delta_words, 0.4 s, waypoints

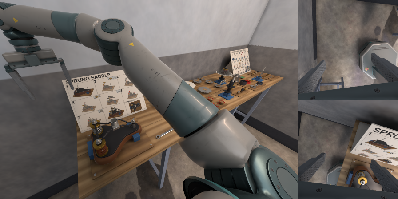R -422 239 408, 0 100 0, 79 0 62, 128. L -589 316 -179, 8 99 8, 74 -12 67, 128. Base. Head -38 35. Camera 489, 0 57 82, 100 0 0

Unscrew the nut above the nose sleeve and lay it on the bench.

R right 0 tipaway 0 L right 3 down 12 away 10 tipaway 1 cw 3 tipright 1 B500500500 E500500
